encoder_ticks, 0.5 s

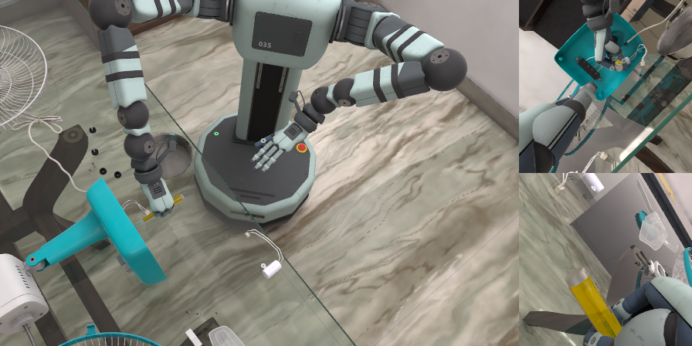R joints 122 35 26 95 11 -7 -70, 571 -224 55, 3 -9 -100, 76 65 -3, 0, tips 14 35 103, 15 42 104, 5 39 51, -9 36 47. L joints 120 33 44 144 15 49 -50, 386 35 101, 23 -18 -96, -74 60 -29, 25, tips 47 -87 62, 23 -122 80, 4 -126 89, -15 -121 82. Torso joints 639. Camera 1059 -27 1133, -51 3 -86, -13 99 11
3431,2446,2340,3124,2168,1973,1255,0,14,35,103,15,42,104,5,39,51,-9,36,47,3415,2424,2549,3685,2217,2605,1477,25,47,-87,62,23,-122,80,4,-126,89,-15,-121,82,639

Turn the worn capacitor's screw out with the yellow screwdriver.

3409,2239,2309,2950,2335,1734,1295,0,17,64,86,20,17,88,5,38,52,-9,36,47,3415,2423,2549,3685,2217,2605,1478,24,47,-87,63,23,-122,80,4,-129,86,-15,-121,82,639
